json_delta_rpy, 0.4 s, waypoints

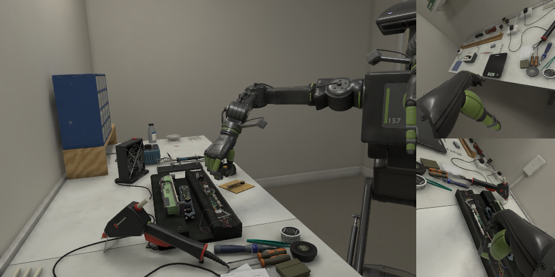R 464 -482 844, 4 0 -100, 99 -13 4, 7, tips 17 30 106, 18 61 108, 7 43 74, -10 40 66, -21 39 60. L 513 -12 1015, 0 0 -100, -100 0 0, 96, tips 15 12 123, 21 -106 124, 4 -106 125, -13 -107 122, -28 -104 102. Camera 1221 -47 1167, -82 -52 -22, -53 85 -5

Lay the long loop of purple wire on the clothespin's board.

{"right": {"position": {"x": 99.1, "y": 17.5, "z": -10.1}, "rotation": {"roll": -0.2, "pitch": -1.1, "yaw": 6.2}, "grip": 0.04, "thumb": {"thumb_x": 1.0, "thumb_y": 3.0, "thumb_z": -0.6}, "index": {"index_x": -0.2, "index_y": -2.6, "index_z": -0.9}, "middle": {"middle_x": -0.5, "middle_y": 1.0, "middle_z": -0.7}, "ring": {"ring_x": 0.0, "ring_y": 0.0, "ring_z": 0.7}, "little": {"little_x": 0.0, "little_y": -1.0, "little_z": 0.0}}, "left": {"position": {"x": 0.1, "y": 0.6, "z": -0.1}}}
